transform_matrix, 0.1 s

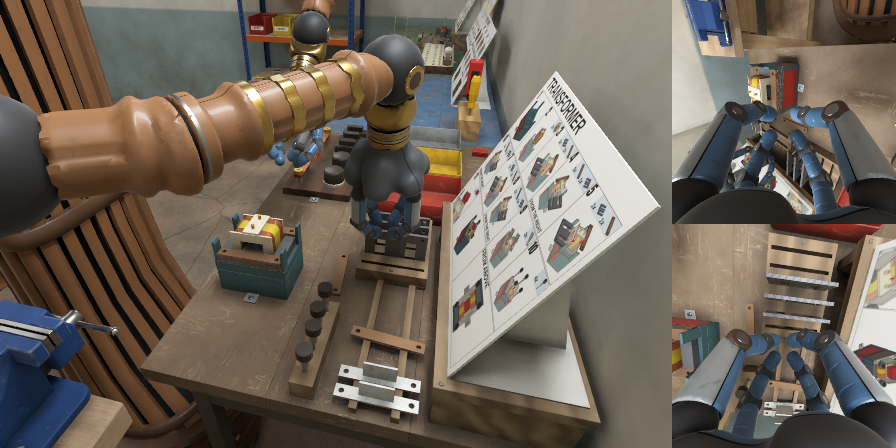R 682 -2 136, -1 22 -98, 84 -53 -13, 21, tips 0 -20 179, 20 0 179, 0 20 179, -20 0 179. L 448 105 185, 6 -71 -71, -75 44 -50, 35, tips 0 27 179, 28 0 179, 0 -28 179, -27 0 179. Base. Camera 788 -573 542, -27 77 -58, 95 32 0
right matrix: 0.545 0.838 -0.010 0.682 0.819 -0.530 0.220 -0.002 0.179 -0.128 -0.976 0.136; gripper: 0.021; thumb: 0.000 -0.020 0.179; index: 0.020 0.000 0.179; middle: 0.000 0.020 0.179; ring: -0.020 0.000 0.179
left matrix: -0.660 -0.749 0.058 0.448 -0.557 0.437 -0.707 0.105 0.504 -0.499 -0.705 0.185; gripper: 0.035; thumb: 0.000 0.027 0.179; index: 0.028 0.000 0.179; middle: 0.000 -0.028 0.179; ring: -0.027 0.000 0.179
base: 0.000 0.000 0.000

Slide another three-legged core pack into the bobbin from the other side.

right matrix: 0.625 0.780 -0.015 0.696 0.769 -0.613 0.180 0.015 0.131 -0.124 -0.984 0.133; gripper: 0.022; thumb: 0.000 -0.021 0.179; middle: 0.000 0.021 0.179; ring: -0.019 0.000 0.179
left matrix: -0.660 -0.749 0.058 0.448 -0.557 0.437 -0.706 0.105 0.504 -0.498 -0.706 0.185; thumb: 0.000 0.027 0.178
